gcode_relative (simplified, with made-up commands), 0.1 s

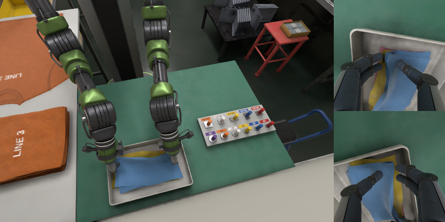R 687 -55 53, 3 -1 -100, -98 18 -3, 26, tips 0 -22 146, 12 21 147, -12 21 146. L 710 148 42, 6 0 -100, 100 6 6, 26, tips 0 22 146, 12 -21 146, -12 -21 146. Base. Camera 861 95 707, -45 11 -89, 24 97 0

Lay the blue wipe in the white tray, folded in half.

T1 G91 G1 X-2.5 Y0.3 Z2.2 A0.0 B0.0 C0.0 S25.8
T2 G91 G1 X-3.1 Y0.3 Z1.9 A0.0 B0.0 C0.0 S26.3
